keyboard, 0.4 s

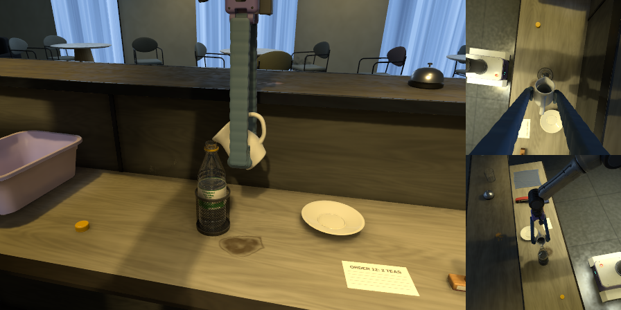R 27 258 654, 2 100 0, 21 0 98, 73. Camera 1219, 0 39 92, 100 -1 0

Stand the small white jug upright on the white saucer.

> d27 f14 s4 i2 e1 j10 x9
